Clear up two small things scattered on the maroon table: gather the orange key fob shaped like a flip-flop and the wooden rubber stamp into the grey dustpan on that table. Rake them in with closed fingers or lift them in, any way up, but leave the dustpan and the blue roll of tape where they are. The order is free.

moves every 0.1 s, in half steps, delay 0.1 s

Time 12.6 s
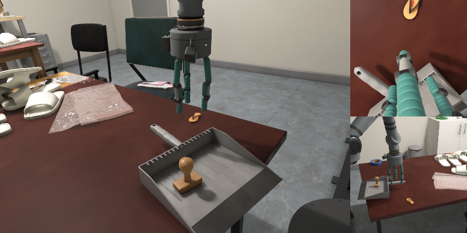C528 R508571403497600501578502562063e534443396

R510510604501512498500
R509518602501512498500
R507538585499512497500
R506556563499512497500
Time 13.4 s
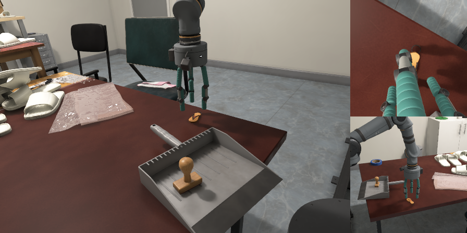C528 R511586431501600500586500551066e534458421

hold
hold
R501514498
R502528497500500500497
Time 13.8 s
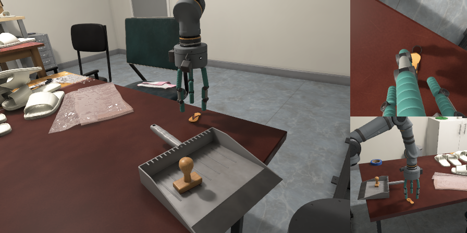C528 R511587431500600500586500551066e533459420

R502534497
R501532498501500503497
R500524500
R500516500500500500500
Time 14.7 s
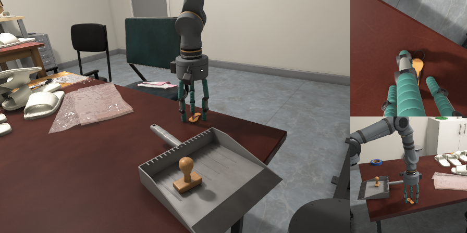C528 R512595431500600500586500551062e531466421

R500500500500500500460
R500500500500500500460
R500500500500500500460
R500500500500500500460
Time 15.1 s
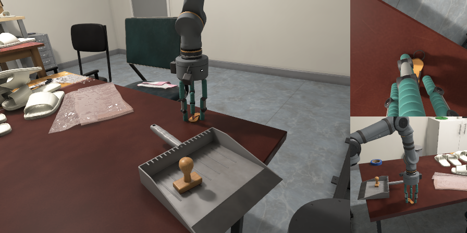C528 R512595431500600500586500551045e531466421

R500500500500500500460
hold
hold
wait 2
R500476500
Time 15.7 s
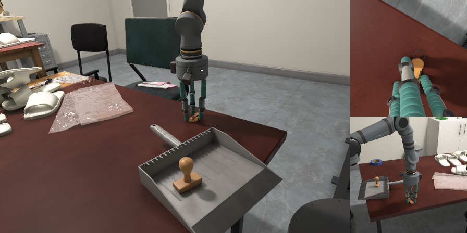C528 R512595431500600500586500551039e531466421

R501448498
R502424488
R504414472
R509426443
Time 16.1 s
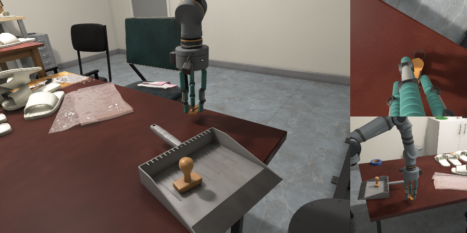C528 R512585430499600501586501551039e534457419

R513448416
R515474400
R516492394
R517500393498500499500
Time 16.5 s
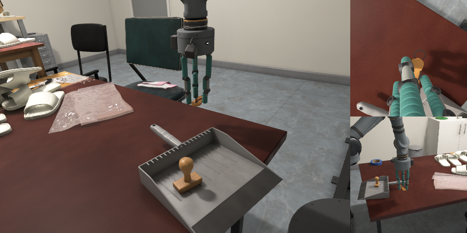C528 R514573413499600501586500551039e536444406

R516500394
R519500393
R517502393498500499500
R516510394
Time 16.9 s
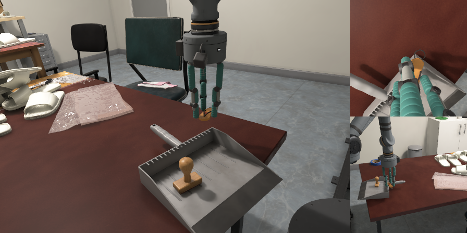C528 R518573390499600501586500551039e533442388

R517524401
R515550421
R509570443500500500500
R503572470
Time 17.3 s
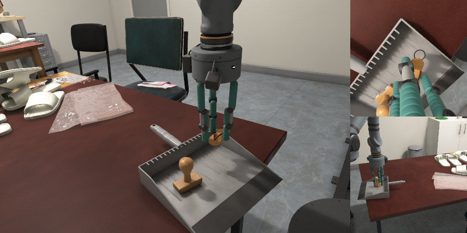C528 R521579369500600500586500551039e528446370

R501562489
R501544498
R500528500
R499514502
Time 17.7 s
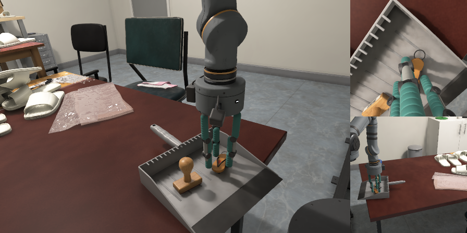C528 R521593365500600500586500551039e522460364

Re558508528
R500500500
Re560504527
hold
hold
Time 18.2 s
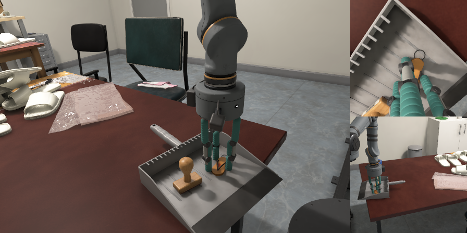C528 R521594365500600500586500551039e521461364

R500500500500500500516
hold
hold
hold
hold
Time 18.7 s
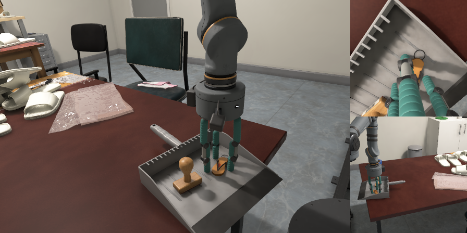C528 R521594365500600500586500551053e521461364

hold
R500496500
R500482500
R500462500
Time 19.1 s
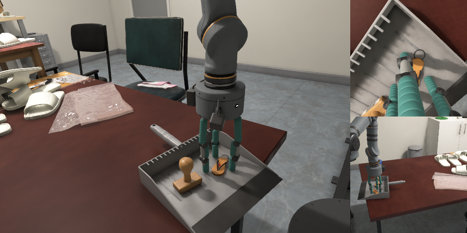C528 R521594365500600500586500551056e521461364

R500440500
R500422500
R499414502
R501410503e560422525
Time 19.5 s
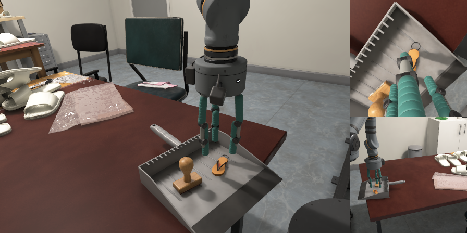C528 R521579365499600500586501551056e527449365

R502410501e568430522
R500414500
R500430500
R500448500
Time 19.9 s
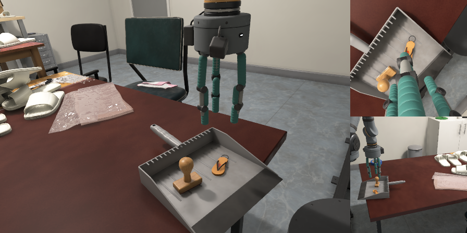C528 R521560365499600500586501551056e541432370

R500472500
R500492500
hold
hold
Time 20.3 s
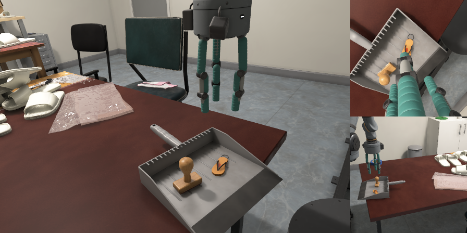C528 R521554365499600500586500551056e547427372

hold
hold
hold
hold
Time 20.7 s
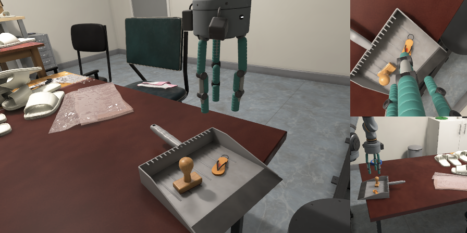C528 R521555365500600500586500551056e546428372

hold
hold
hold
hold
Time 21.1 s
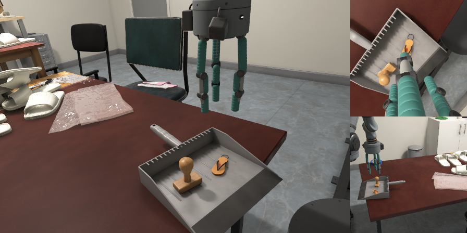C528 R521555365500600500586500551056e546428372

done
